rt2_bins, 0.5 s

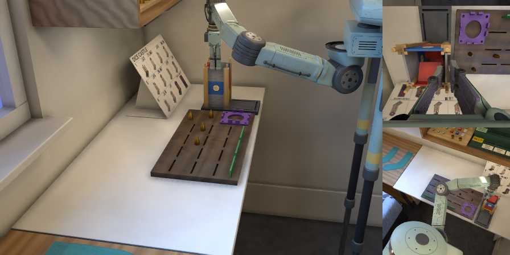R 712 -195 214, 0 0 -100, 1 100 0, 14. Base. Camera 410 1566 770, 21 -88 -43, -98 -22 -3

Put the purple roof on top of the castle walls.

0 96 154 160 128 128 121 117 128 128 128
